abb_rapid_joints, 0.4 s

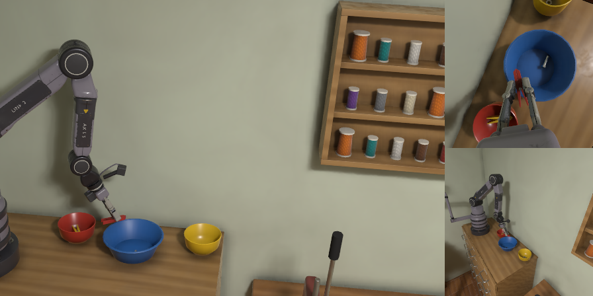R joints -20 47 140 -5 -33 167, 340 132 103, 39 19 -90, 59 -80 9, 13. Camera 715 -1311 1042, -5 90 -44, 100 8 5
MoveAbsJ [-19.8,46.8,140.1,-4.7,-32.8,166.9], vmax, fine, tool0;
g_MoveTo 13.3;

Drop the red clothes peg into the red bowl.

MoveAbsJ [-15.6,44.9,144.0,-26.3,-33.0,167.6], vmax, fine, tool0;
g_MoveTo 0.1;
